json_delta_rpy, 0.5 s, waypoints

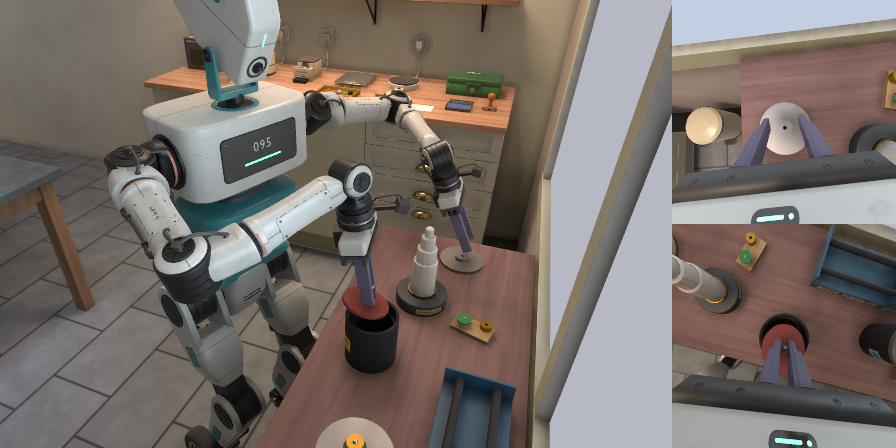R 461 -15 164, 14 8 -99, 48 -87 0, 13. L 454 422 70, 38 17 -91, 40 -91 0, 52. Base. Camera 888 -587 779, -57 63 -53, 74 67 0

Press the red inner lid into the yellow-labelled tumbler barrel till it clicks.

{"right": {"position": {"x": 14.4, "y": 6.7, "z": -25.1}, "rotation": {"roll": 0.1, "pitch": 0.0, "yaw": -0.2}, "grip": 0.07}, "left": {"position": {"x": -0.1, "y": 0.0, "z": -0.3}}, "base": {"forward": -0.5, "left": -0.1, "turn_left": 0.0}}
